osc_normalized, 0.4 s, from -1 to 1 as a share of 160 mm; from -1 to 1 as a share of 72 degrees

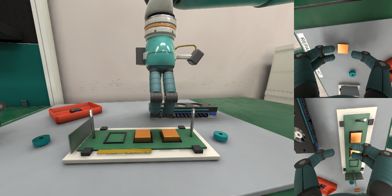R 410 -31 61, 1 0 -100, -100 0 -1, 37, tips 0 -28 129, 12 26 131, -12 26 131. L 337 297 34, -1 0 -100, 100 -1 -1, 36, tips 0 27 130, 12 -26 131, -12 -26 131. Base. Camera 189 -2 140, 98 -2 -20, -2 -100 0

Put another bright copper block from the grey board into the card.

[0.414, -0.340, 0.112, 0.001, 0.000, -0.007, 0.41, 0.000, 0.000, 0.000, 0.000, 0.000, 0.000, 0.000, 0.000, 0.000, -0.002, -0.001, -0.005, 0.000, 0.000, 0.000, 0.42, 0.000, 0.000, 0.000, 0.000, 0.000, 0.000, 0.000, 0.000, 0.000, 0.000, 0.000, 0.000]
